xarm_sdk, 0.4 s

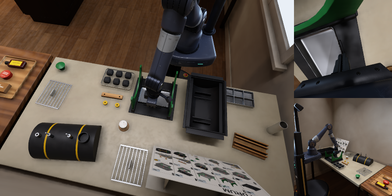R 408 -186 788, -1 0 -100, 98 -18 -1, 2. Base. Camera 818 -218 1630, -47 0 -88, -3 100 1
arm.set_servo_cartesian([408.1, -186.3, 787.8, -179.6, -0.1, 79.4])
arm.set_gripper_position(18)
base.move(0.0, 0.0, 0.0)

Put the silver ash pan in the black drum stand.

arm.set_servo_cartesian([407.6, -186.3, 787.3, -179.6, -0.1, 79.4])
arm.set_gripper_position(112)
base.move(0.1, 0.1, 0.0)
